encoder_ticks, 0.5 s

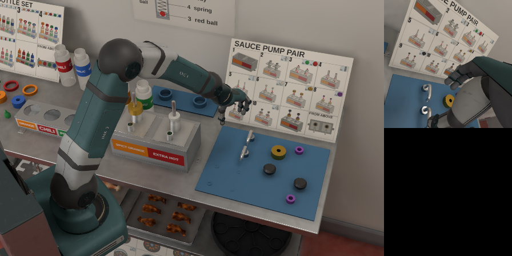R joints -5 27 110 6 4, 627 67 196, 0 4 -100, 100 4 0, 64, tips 15 7 124, 21 86 126, 4 86 125. Torso joints 673. Base. Camera -166 -826 1350, 41 57 -71, 80 -61 -3
1991,2354,3300,2118,2089,64,15,7,124,21,86,126,4,86,125,673,0,0,2048

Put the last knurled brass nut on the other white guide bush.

2067,2554,3083,2131,2062,64,14,7,125,22,86,126,4,86,125,673,0,0,2048
